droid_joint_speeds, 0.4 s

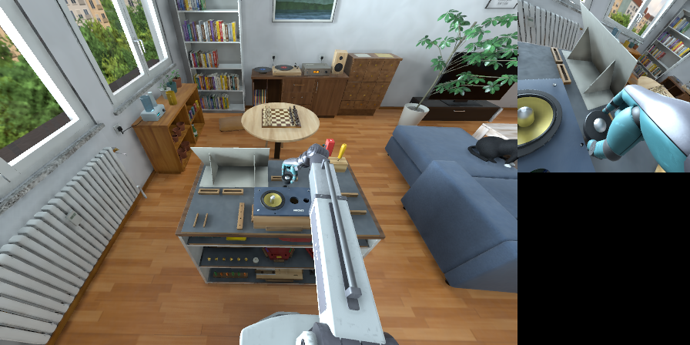R joints 5 90 138 31 -68 -46, 728 45 198, -8 10 -99, 79 61 0, 29, tips 15 11 123, 15 77 123, 7 32 70, -8 29 64, -17 31 56. Torso joints 694. Base. Camera 37 173 879, 73 2 -69, 2 -100 0

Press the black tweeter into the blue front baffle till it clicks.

[0.15, 0.03, -0.197, 0.06, -0.11, -0.11, 0.86, 0.000, 0.000, 0.000, 0.000, 0.000, 0.000, 0.000, 0.000, 0.000, 0.000, 0.000, 0.000, 0.000, 0.000, 0.000, 0.000, 0.000, 0.000, 0.000]
